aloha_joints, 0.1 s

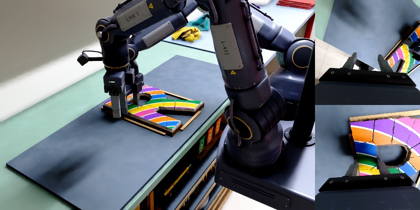R joints -27 68 4 64 -24 60 44, 538 78 45, 0 0 -100, -1 -100 0, 55. L joints -15 16 -19 105 -17 59 32, 421 270 188, 0 0 -100, 45 -89 0, 64. Torso joints 527. Base. Camera -104 866 675, 47 -71 -52, -83 -55 -1
[-0.254, 0.281, -0.339, 1.833, -0.301, 1.035, 0.550, 0.58, -0.473, 1.194, 0.068, 1.115, -0.427, 1.052, 0.766, 0.50, 0.527, 0.000, 0.000, 0.000]

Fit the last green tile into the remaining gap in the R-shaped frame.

[-0.254, 0.281, -0.339, 1.833, -0.301, 1.035, 0.550, 0.58, -0.473, 1.194, 0.069, 1.115, -0.427, 1.052, 0.766, 0.63, 0.527, 0.000, 0.000, 0.000]
